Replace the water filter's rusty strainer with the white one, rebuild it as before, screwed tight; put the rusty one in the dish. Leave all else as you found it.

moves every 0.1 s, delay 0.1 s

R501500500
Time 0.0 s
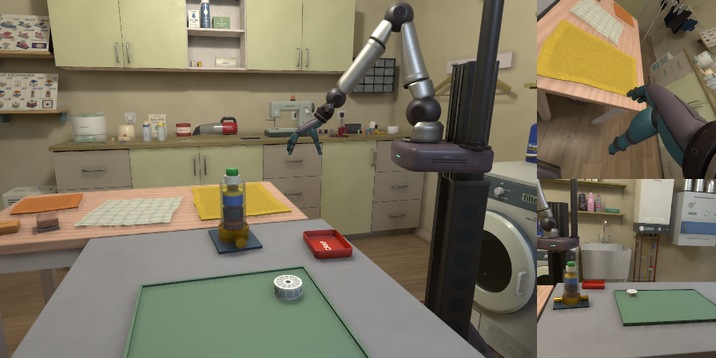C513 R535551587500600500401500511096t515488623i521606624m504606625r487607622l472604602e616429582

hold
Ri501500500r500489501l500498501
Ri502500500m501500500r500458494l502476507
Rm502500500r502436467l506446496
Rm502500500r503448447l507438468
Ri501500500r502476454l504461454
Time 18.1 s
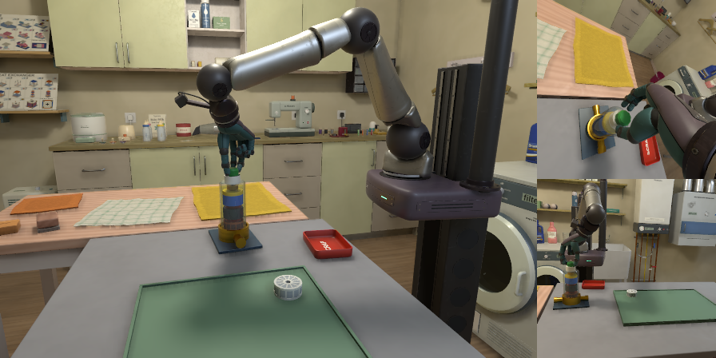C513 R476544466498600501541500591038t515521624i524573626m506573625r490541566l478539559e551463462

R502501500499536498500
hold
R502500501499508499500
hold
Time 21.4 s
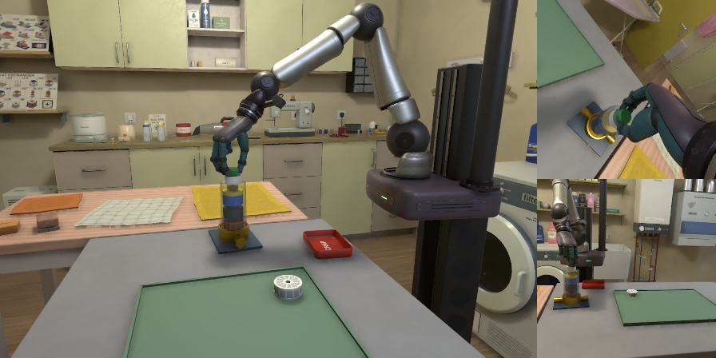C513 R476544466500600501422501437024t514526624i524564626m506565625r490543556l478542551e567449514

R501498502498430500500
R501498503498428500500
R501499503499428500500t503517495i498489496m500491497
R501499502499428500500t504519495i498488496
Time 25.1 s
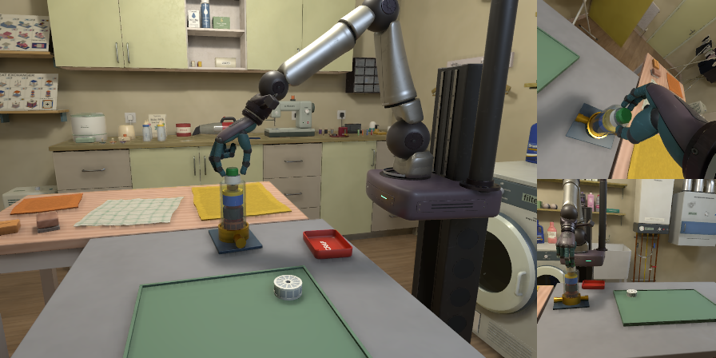C513 R476545466501600500401501484038t515521624i524573625m506573625r490540566l479540559e573444495

R500497501500546501500
R500497501501551501500
R499498501501559501500
R500498501501565501500
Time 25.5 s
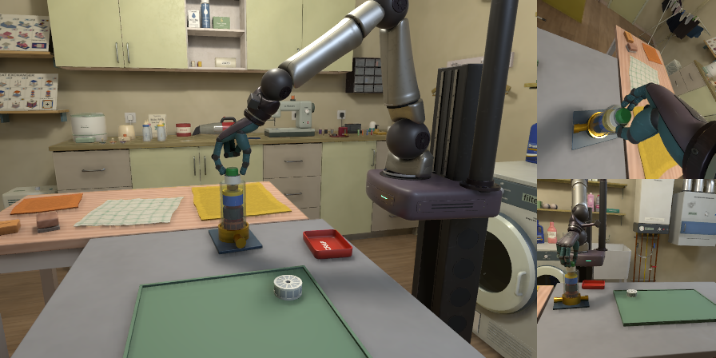C513 R476544466501600499405501532038t515521624i524573625m506573625r490540566l479540559e574445484

R500499501501570500500
R502499501501572500500
R502500500501573499500
R503500499500573499500
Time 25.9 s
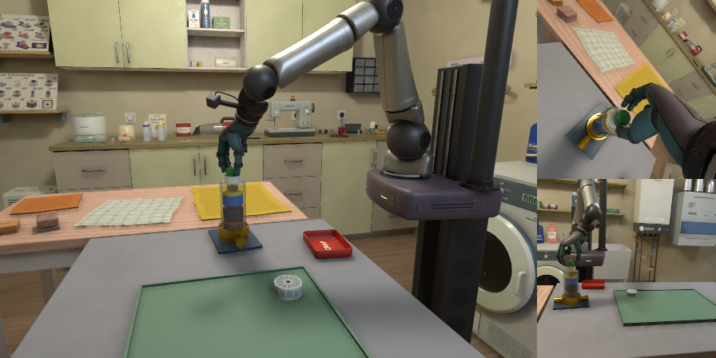C513 R475544466499600499453501588038t515521624i524573625m506573625r490540566l479540559e565451471

R503501499500573499500
R503501500499572499500
R502501500499564498500
R502501500499554498500
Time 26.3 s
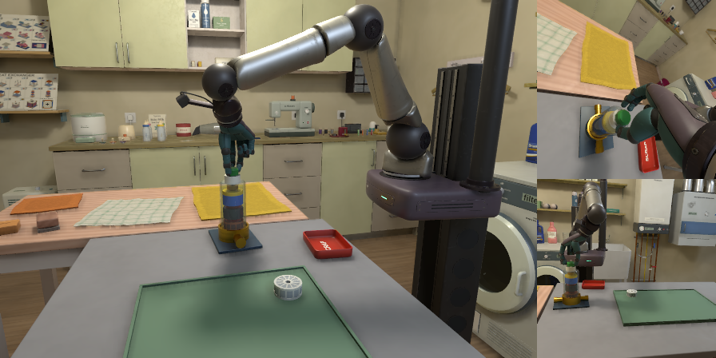C513 R476544466498600500532500595038t515521624i524573625m506573625r490540566l479540559e551463461

R502501500499536498500
R502500501499520499500
R501500501499508499500
hold
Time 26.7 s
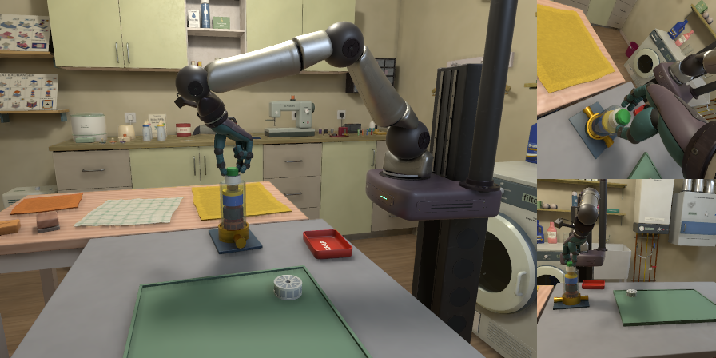C513 R476544466500600500573500569038t515521624i524573625m506573625r490540566l479540559e542470461

hold
hold
Rt500505500i500495500m500495500
R501500501500498500500
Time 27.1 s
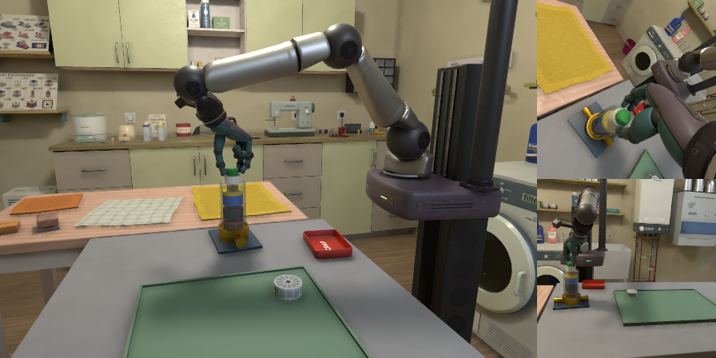C513 R476544466500600500574500567038t515521624i524573625m506573625r490540566l479540559e541471461

R501500501500497500500i500495500m500495500
R502500500500493500500t500499500i500495500m500495500
R502500501500484500500t500499500i500495500m500495500
R501499501500471500500i500495500m500495500
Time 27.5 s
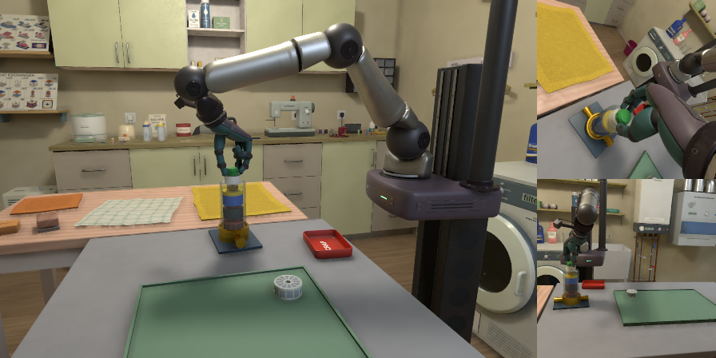C513 R476544466500600500572500569028t515524624i524567625m506568625r490540566l479540559e542471461

R501499501499455501500i499500500m500498500
R500499501500442501500t501508499i499496499m500497499r500500499
R500499500500433501500t501515496i499492497m500494497r500500497l500500498
R500499500500429500500t502521495i499489497m500491496
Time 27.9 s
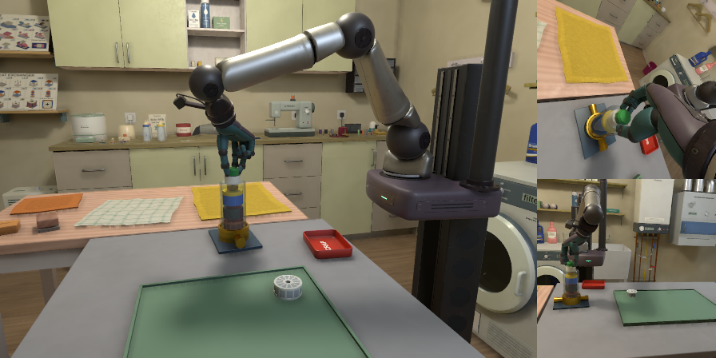C513 R476544466500600499537501593027t515524624i524566626m506564626r490540566l479540559e550464461

R501499500500427500500t502519495r500500497l501500497
R501498500500427501500t502519495i498488497m500490496r500500497
R501498500500427501500l501501498
R502499499500429501500r500500497l500500498
